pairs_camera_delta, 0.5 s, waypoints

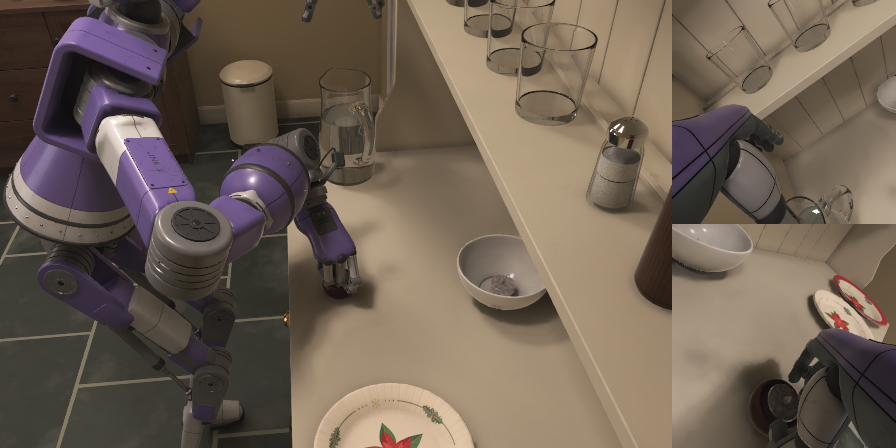R 3 93 1050, 4 79 61, 49 52 -70, 29, tips 16 17 107, 16 77 108, 6 44 72, -10 40 64. L 10 -355 1065, 4 79 62, -100 8 -4, 96, tips 15 12 123, 21 -106 124, 4 -106 125, -13 -107 122. Camera 743, -4 -79 -62

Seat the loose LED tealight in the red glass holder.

R: position x=-1 y=-45 z=-63 grip=+1 thumb thumb_x=+0 thumb_y=+0 thumb_z=+0 index index_x=+0 index_y=+0 index_z=+0 middle middle_x=+0 middle_y=+0 middle_z=+2 ring ring_x=+0 ring_y=+0 ring_z=+1 | L: position x=+0 y=+0 z=+0
